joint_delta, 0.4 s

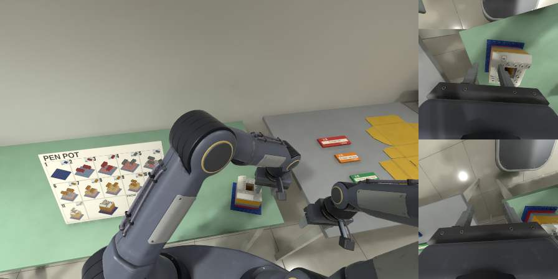R joints 7 10 -19 135 -30 30 -3, 278 -323 115, 0 0 -100, -5 100 0, 66. L joints -51 62 -3 80 -13 54 54, 384 -174 121, 0 0 -100, 7 100 0, 44. Torso joints 507. Base. Camera 50 7 759, 67 7 -74, 10 -99 0

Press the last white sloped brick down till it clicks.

R501500501498503502497500 L500521499499500479503499 T499 B500500500
